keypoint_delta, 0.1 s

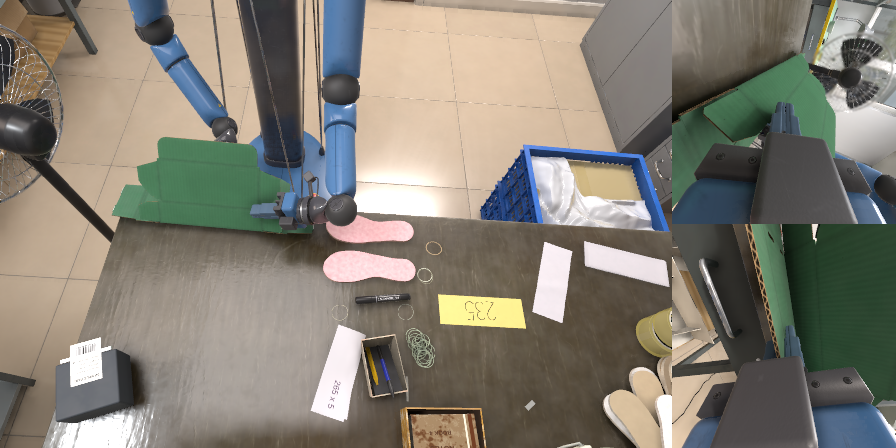R -260 969 607, 13 5 -99, 0 -100 -5, 7. L -157 893 509, -93 34 16, -34 -94 3, 0. Base. Camera 973, 4 88 47, 100 -5 0

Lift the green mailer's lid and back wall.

R501499498495497499495510500 L494499516507524503516530503 B500500500
